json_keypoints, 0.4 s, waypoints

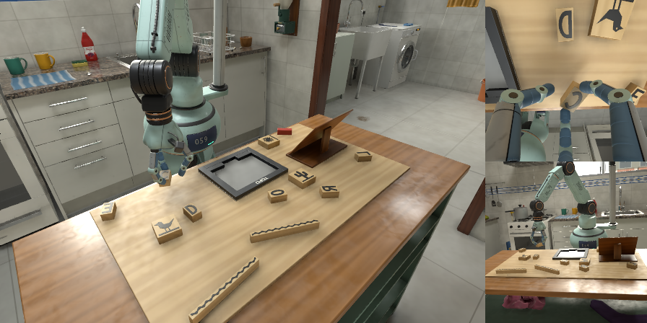R 355 -298 87, 0 -1 -100, -55 -84 1, 47, tips 0 -29 145, 30 15 146, -29 15 146. Base. Camera 943 -547 496, -64 55 -53, 66 75 -2
{"arm": {"points": [354.3, -297.5, 206.6, 372.9, -270.3, 86.4, 336.1, -326.5, 86.8], "thumb": [0.0, -29.2, 145.3], "index": [29.5, 15.3, 146.0], "middle": [-28.9, 14.8, 146.0]}, "base": [0.0, 0.0, 0.000]}

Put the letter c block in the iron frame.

{"arm": {"points": [429.7, -158.0, 205.7, 432.1, -131.4, 85.8, 428.1, -184.0, 85.7], "thumb": [0.0, -29.2, 144.9], "index": [24.4, 14.4, 144.7], "middle": [-23.8, 13.9, 144.7]}, "base": [0.0, -0.1, 0.000]}
